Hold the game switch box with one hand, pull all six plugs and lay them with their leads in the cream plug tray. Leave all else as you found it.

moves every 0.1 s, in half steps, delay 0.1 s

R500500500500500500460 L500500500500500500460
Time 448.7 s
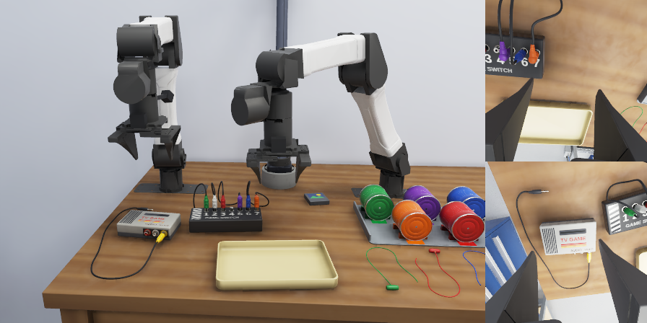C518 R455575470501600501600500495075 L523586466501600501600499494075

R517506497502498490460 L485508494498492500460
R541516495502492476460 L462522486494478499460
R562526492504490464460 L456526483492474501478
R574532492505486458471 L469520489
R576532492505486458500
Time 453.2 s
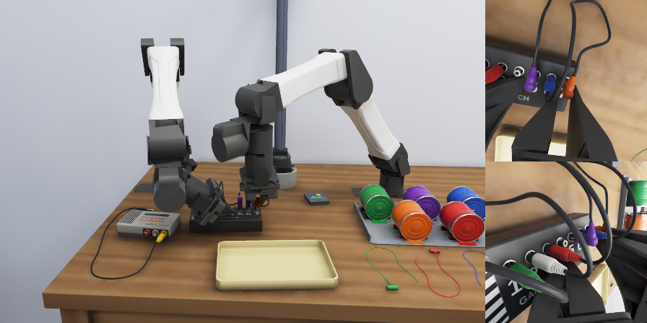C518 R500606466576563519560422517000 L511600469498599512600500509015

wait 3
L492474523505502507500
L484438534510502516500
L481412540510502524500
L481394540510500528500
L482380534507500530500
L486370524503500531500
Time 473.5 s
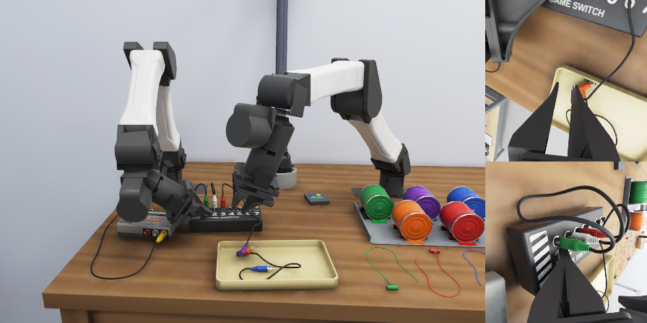C518 R486605465576562519559421517000 L500590442464593500593535511022

R382674442 L478522598505474466500
L483522580507480469500
L486526563509486471500
L490522537
hold
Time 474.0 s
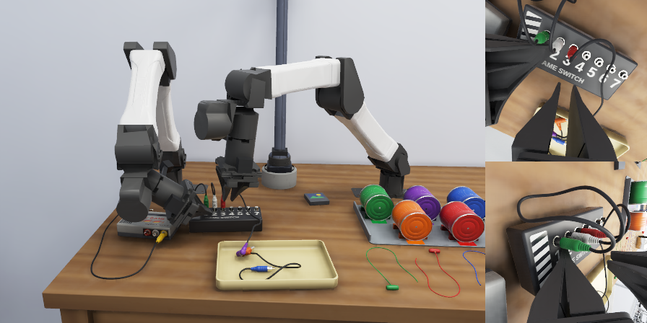C518 R486606465576562519559421518000 L494594462489599501595511528015

L499508508
L500508502501500496500
hold
L502504500
hold
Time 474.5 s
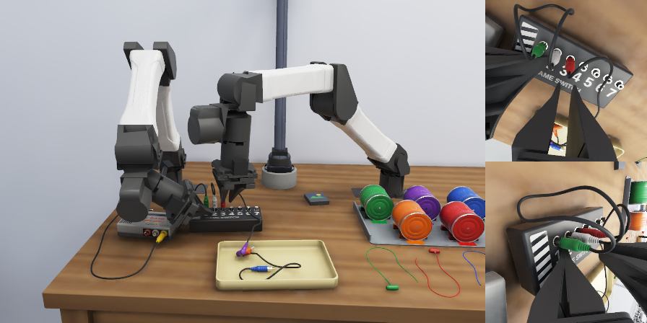C518 R486606465576562519559421518000 L494596463491600502595508529015

hold
L496512512
L493520521500498498500
L491524533501498494500
L488516535503500494500
L490506527501500496500
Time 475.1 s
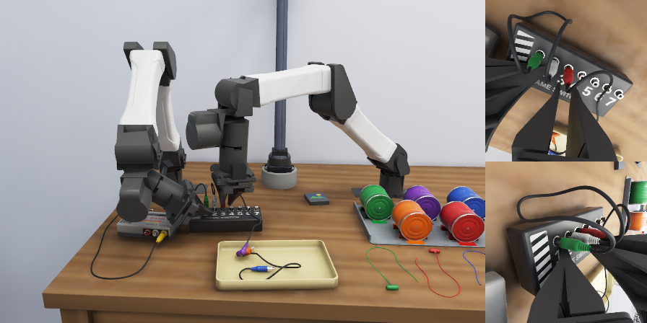C518 R486606465576562519559421517000 L493599467493600503595506530015

L494506513501500496485
hold
L496506510
hold
L496504510502500500500
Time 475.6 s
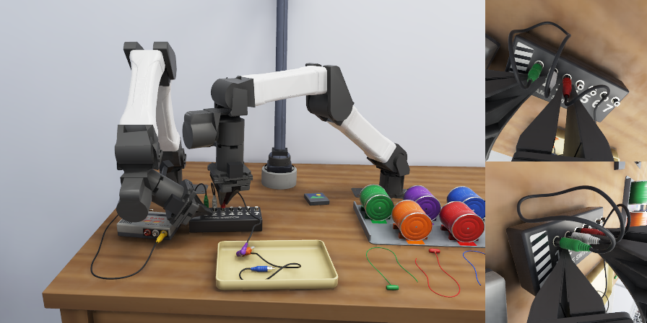C518 R486606465576562519559421517000 L492598468493600502595506530010

L490484513503502507500
L481460515502502514500
L475436518503502521500
L469412519503502529500
L465386517502502537500
L464362512499502542500
L467346501493500545500
L471334491488498547500
L471334491488498547500
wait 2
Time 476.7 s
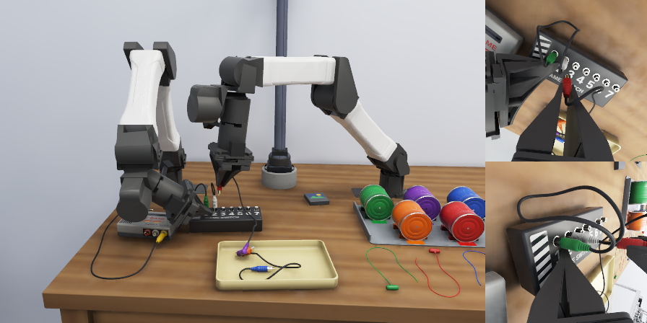C518 R486606465576562519559421517000 L490578466476597495592525530010

hold
hold
hold
hold
hold
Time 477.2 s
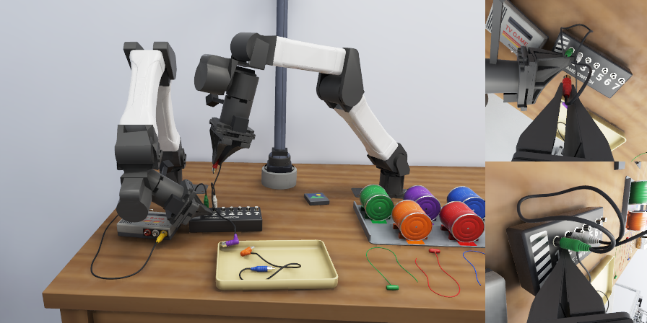C518 R486606465576562519559421517000 L489575466472596495591528530010

R398654453455470568500 L519508460486520498500
R415636460460474558500 L539502423468540495500
R430616468468478548500 L556494394455556493500
R443596475476482539500 L559484384448562494500
R460574483481486527500 L558484382451564490500
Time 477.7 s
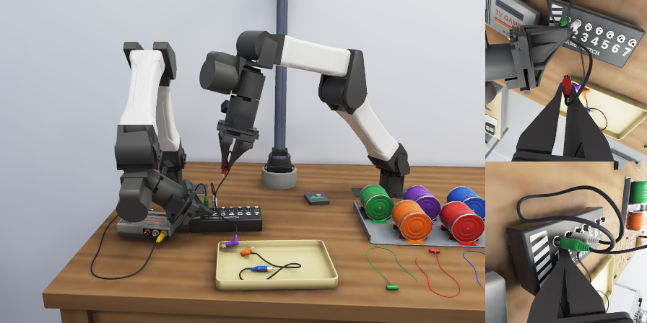C518 R486605465577561519559421517000 L496574454473595484596528503010

R475550490489492518500 L556484379451564488500
R488522496496496510500 L558486380454564486500
R496498499502500500500 L562498380456562481500
R488488496502500500500 L562504378459562477500
R477484492500500500500 L562510378462562474500
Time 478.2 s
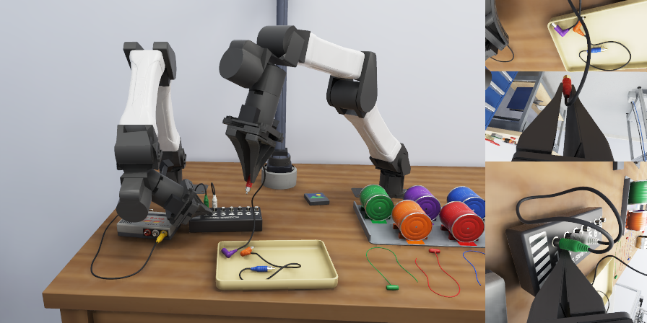C518 R487604466578559520558420514000 L509573430471589466587509451010

R475498492 L562512378462564472500
R480520499497498504500 L560516382464564470500
R478542496492494511500 L550518401468570473500
R469560489485490520500 L537524431476576474500
R458576481477486527500 L524534465488580474500
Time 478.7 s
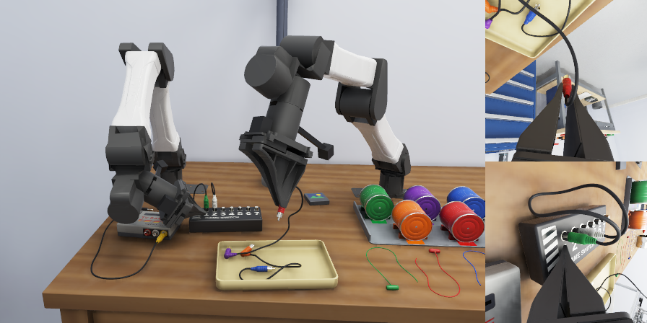C518 R483604464577560519558420516000 L521575406470585457552477418010

R446596473472480536500 L515536492494582473500
R431618465464476547500 L507532507498584475500
R414638456459472556500 L503536517502584476500
R397658447451468565500 L500540524504582476500
R384674439445464574500 L495552532508576475500
